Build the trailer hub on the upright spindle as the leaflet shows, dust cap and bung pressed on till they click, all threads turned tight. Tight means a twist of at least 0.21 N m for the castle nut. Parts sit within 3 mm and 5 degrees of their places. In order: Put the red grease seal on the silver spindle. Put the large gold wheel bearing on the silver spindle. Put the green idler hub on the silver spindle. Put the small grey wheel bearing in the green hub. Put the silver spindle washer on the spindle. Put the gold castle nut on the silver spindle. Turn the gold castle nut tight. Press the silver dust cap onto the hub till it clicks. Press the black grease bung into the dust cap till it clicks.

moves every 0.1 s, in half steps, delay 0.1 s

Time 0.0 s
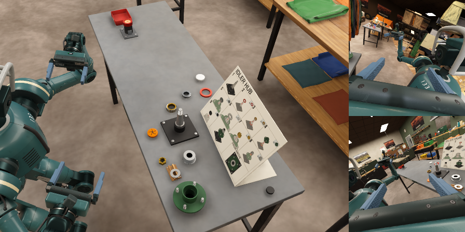C550 R434694362515506599596522484110e400762306 L403687449501510401401484498110e392752531

hold
R500496500 L500498500
R500488500e500490500 L500490500e500490500
R500478500e500478500 L500478500e500478500
R500468500e498468500 L500468500e500468500
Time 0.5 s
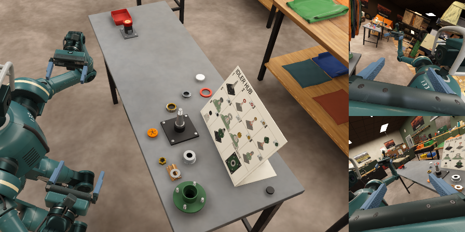C550 R434692362515506599596522484110e400760305 L403686449501510401401484498110e392751531

R500460500e500460500 L500460500e500460500
R500452500e502454500 L500452500e502452500
R500452500e502452499 L500450500e504450501
R500456500e502456499 L500454500e502454500
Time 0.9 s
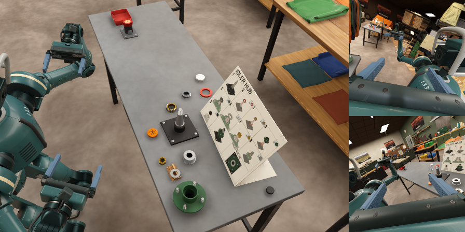C550 R434682362515506599596522484110e401752305 L403676449501510401401484498110e393742531

R500460500e500460500 L500460500e500460500
R500460500e500460500 L500460500e500460500
R500462500e500462500 L500462500e500464500
R500462500e500462500 L500462500e500462500
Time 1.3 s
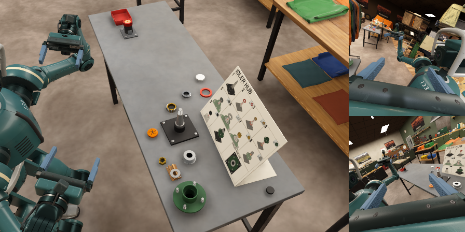C550 R434673362515506599596522484110e401742305 L403667449501510401401484498110e393732531

R500462500e500462500 L500462500e500462500
R500464500e500464500 L500464500e500464500
R500464500e500464500 L500464500e500466500
R500464500e500464502 L500464500e498464500
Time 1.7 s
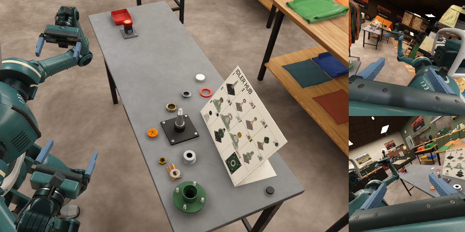C550 R434665362515506599596522484110e401734305 L403658449501510401401484498110e393724531

R500460500e500460500 L500460500e500460500
R500462500e500462500 L500462500e500462500
R500462500e500462500 L500462500e500462500
R500462500e500462500 L500462500e500462500
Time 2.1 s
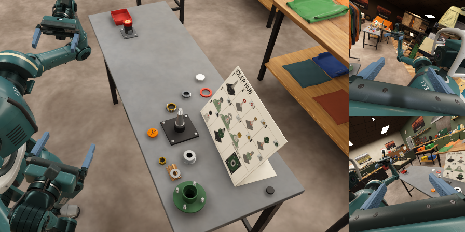C550 R434656361515506599596522484110e401725305 L403650449501510401401484498110e393715531

R500460500e500460500 L500462500e500462500
R500462500e500460500 L500462500e498462500
R500460500e500460500 L500460500e500460500
R500464500e498464500 L500464500e498464500
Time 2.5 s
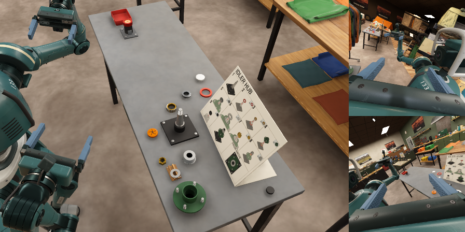C550 R434647362515506599596522484110e401716305 L403641449501510401401484498110e393706531

R500472500e496470501 L500472500e494472500
R500484500e495482503 L500484500e494484500
hold
hold
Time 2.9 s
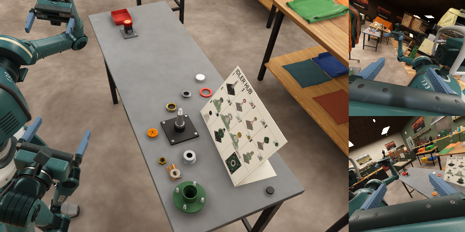C550 R434642362515506599596522484110e400710306 L403636449501510401401484498110e392700531

hold
hold
hold
R500504498498502500500 L509508504502496500500
R501512496496504501500 L522518510505490503500
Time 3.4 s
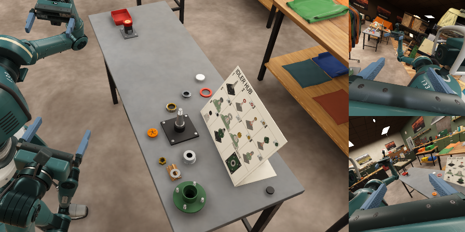C550 R434642362515506599596522484110e400710306 L403636449501510401401484498110e392700531

R502524492489506501500 L541532517511480505500
R502534490485508502500 L558544523515474506500
R503544486483510504500 L565552527517472506500
R504552484481512503500 L567556529518468509500
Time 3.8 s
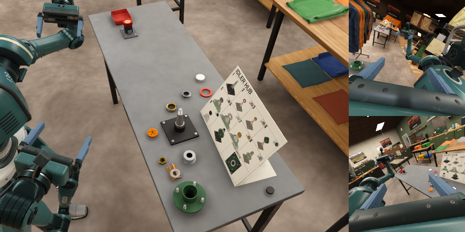C550 R435647360519513597595521478110e397711303 L411643453513518403403482483110e387701534

R504552483479512503500 L567554529518468509500
R504552483477512502500 L567554529518468509500
R504552483479512503500 L569554530519468507500
R504552483479512503500 L566554531519470507500
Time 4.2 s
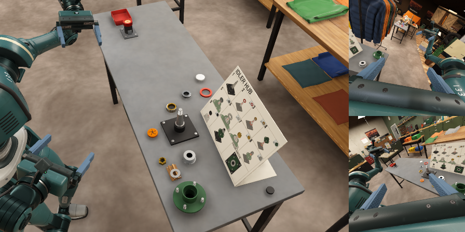C550 R436659356528529592592519466110e390712299 L427655459534532412412479458110e379700539

R504552483479514503500e474506487 L566554533518470509500
R505552481479514503500e476506490 L566554533518468509500
R505552481478512505500 L566554533519468507500
R503552480479512503500 L564554533517468506500
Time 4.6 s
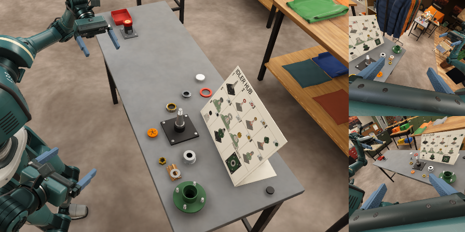C550 R437670353536543583588515454110e384714296 L441667466550547427425482436110e376697541

R503550480479514503500 L562554532517470506500
R502552482479514503500 L564552533519470507500
R503552480479512503500 L564552533518468509500
R503550480479512503500 L562552532516468508500
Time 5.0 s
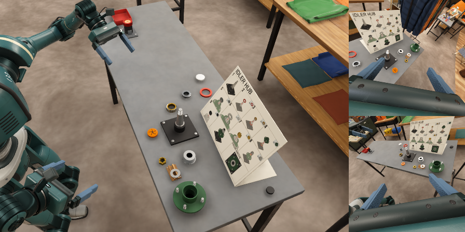C550 R437682348543557570582508443110e378715293 L456679474562558448443488419110e378696540

R502544482481512503500 L560550532517470506500
R502536486483510504500 L556546531517472506500
R502526490487506503500 L544536523513478505500
R501516494494504500500 L527522515508486502500
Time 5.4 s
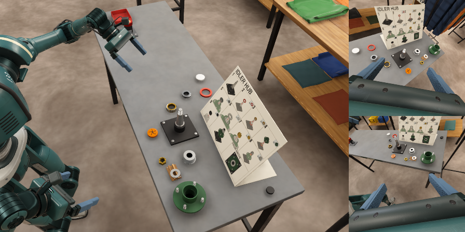C550 R438692345547567557577502436110e373715292 L469691481568568471464497407110e385697536

R499508498 L511510507504494501500
hold
L500500500
hold
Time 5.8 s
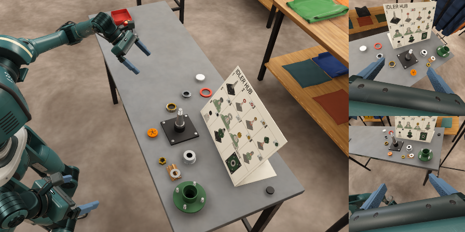C550 R438694344547569554575500434110e371716291 L473694483569569478470500405110e387698535

hold
B504497504
B512492511
B521487519
B530482527
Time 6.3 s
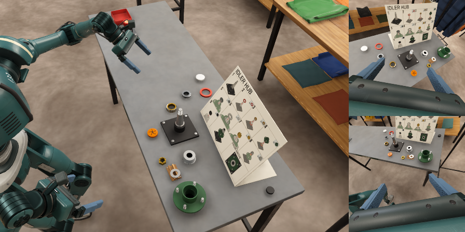C550 R443694344546569555577500436110e375716291 L474694484569569480472500404110e387698534

B537478533
B543474539
B548471543
B552469547
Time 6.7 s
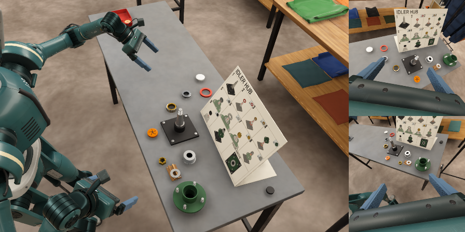C550 R467694346540569560583500445110e403716286 L483694489571569487482500402110e391698530

B555468549
R502500500 B556468550
B556468550
B554468549
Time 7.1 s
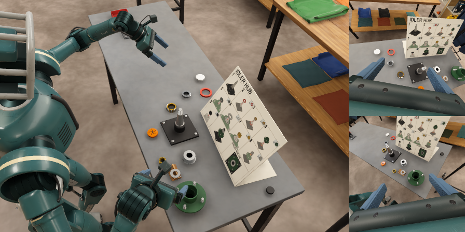C550 R502694354530569566591500458110e446716285 L496694497572569498498500400110e398698524

B551469547
B546472542
B540476537
B534480531
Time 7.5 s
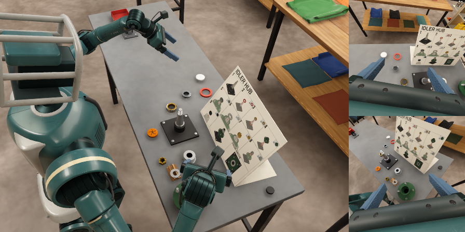C550 R531694365521569569596500471110e487716289 L505694506571569508511500401110e405698519

B527484524
B519488517
B510493510
hold
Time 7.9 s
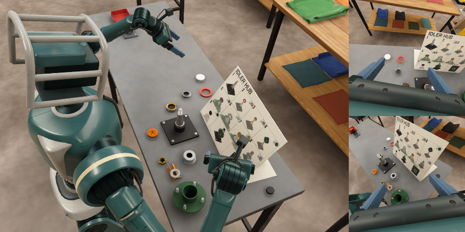C550 R545694372516569570598500478110e509715294 L510694511571570513518500402110e409698517

hold
hold
hold
hold
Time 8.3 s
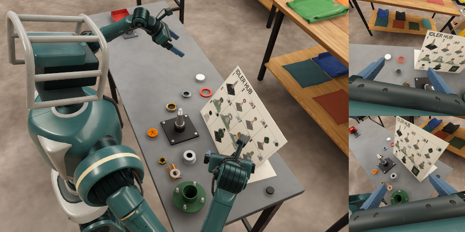C550 R544694372516569570598500478110e510716295 L509694511571569513518500402110e409698517

hold
hold
L508516502500500500469
L517534504500500502500
L529562509499502504500
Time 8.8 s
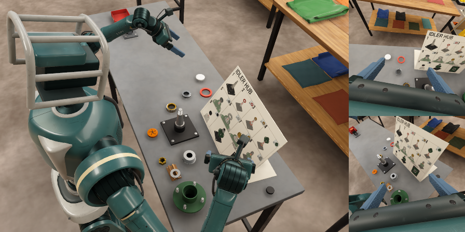C550 R545694372516569570598500478110e510716295 L510695511571569513518500402105e409698517

L540582514499502506500
L546594516499502506500
L546594514499502504500
L546596514499502506500
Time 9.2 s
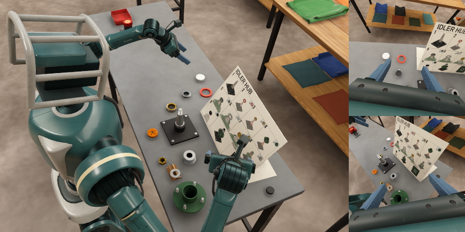C550 R545694372516569570598500478110e511716295 L518712514568572512517500401079e413704514

L546598516500502506500
L547596516501502504500
L547598516499502506500
L546598516499502506500
